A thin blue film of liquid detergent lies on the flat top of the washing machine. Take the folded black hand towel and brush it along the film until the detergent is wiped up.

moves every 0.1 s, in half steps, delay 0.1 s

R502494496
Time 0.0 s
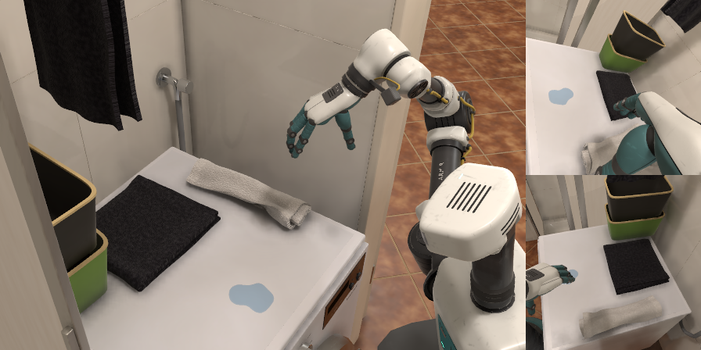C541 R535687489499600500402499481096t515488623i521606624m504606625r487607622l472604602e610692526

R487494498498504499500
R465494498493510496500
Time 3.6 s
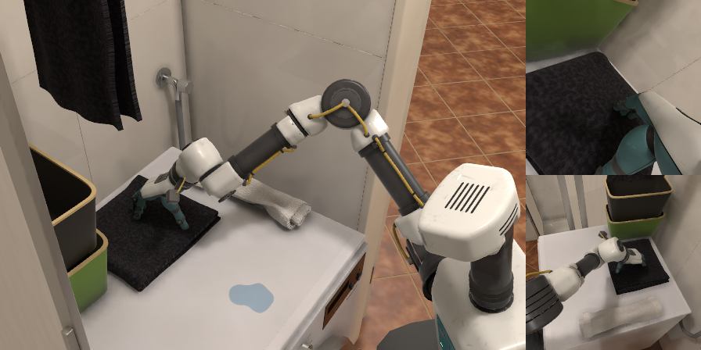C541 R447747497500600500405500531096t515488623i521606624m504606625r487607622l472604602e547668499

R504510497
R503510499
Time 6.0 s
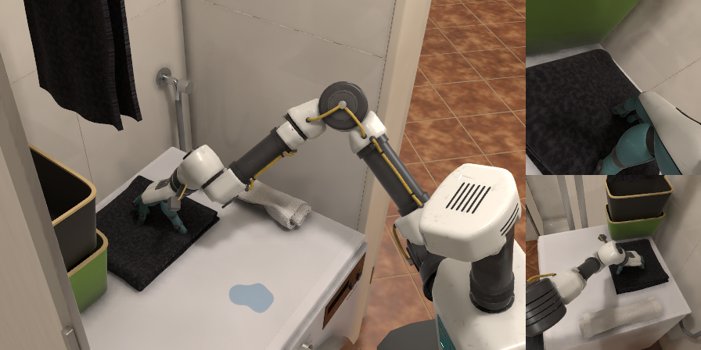C541 R447750497499600500405499531093t515492623i521598626m504601625r488597622l472598605e546670500

R504508500i500501499r500495500
Ri500506498m500494500r500495500l500491503
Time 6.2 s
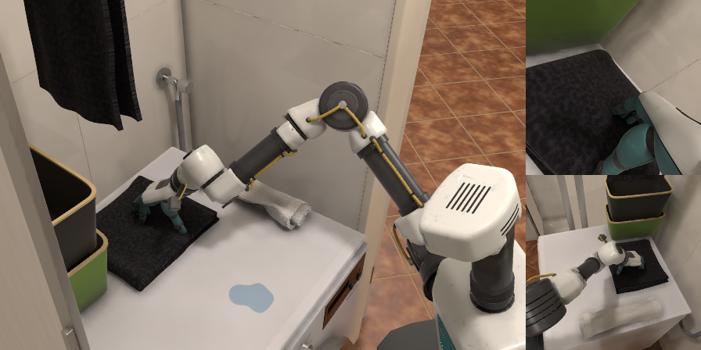C541 R447750497499600500405499531091t515493624i521598627m504599625r488594622l472597606e546670500

Rt500505500m500494501r500495500l501485504
Rt500507501m500494501r500495500
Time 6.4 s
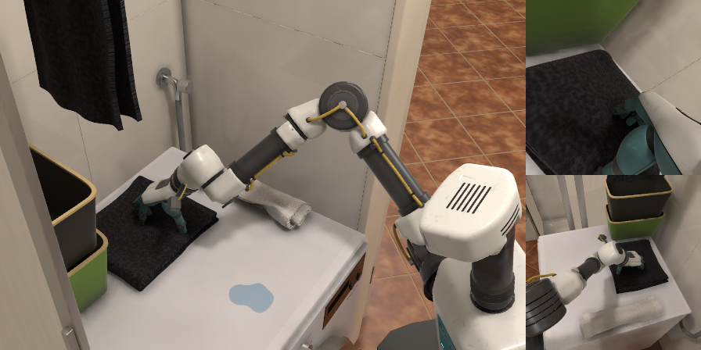C541 R447751497499600500405499531091t515492624i521598627m504598625r488591622l472592608e546670500

Rt500508501m500494501r500495500l500492501
R503506499r500495500l500496500
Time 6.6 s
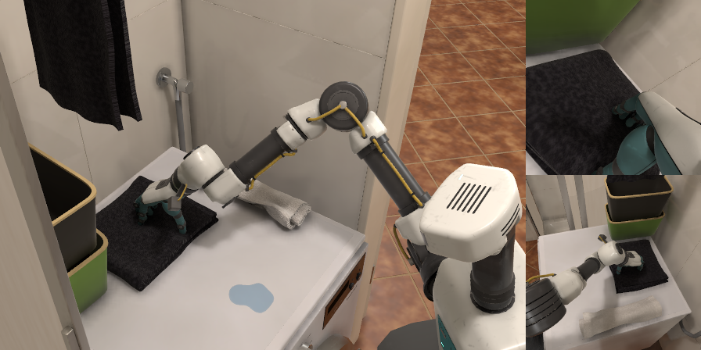C541 R447750497499600500405499531089t515494624i521598626m504597625r488589622l473583610e546670500

Rt500507500r500495500l500497500
Rt500507500m500499500r500495500l500496500
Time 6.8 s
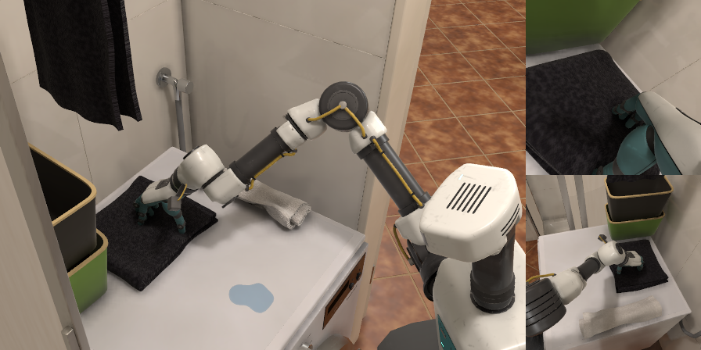C541 R447750497499600500405499531086t515496624i521598626m504597625r488586622l473580609e546670500

R505508498t500507500r500495500
Rt501508500r500495500l500496500
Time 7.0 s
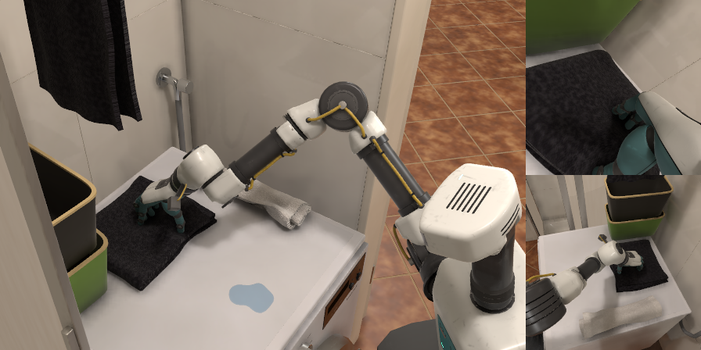C541 R447750497499600500405499531084t514499624i521598626m504597625r488584622l473578610e546670500

R504506500499502497500t501508500m500499500r500495500l500496500
Rt500508501r500495500l500496500
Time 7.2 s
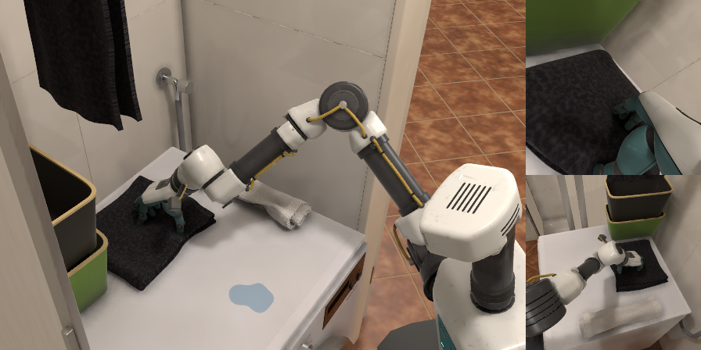C541 R447751497499600500405499531081t515502624i520599626m504598625r488582622l473576610e546670500

Rt500508501r500495500l500496500
Rr500495500l500496500
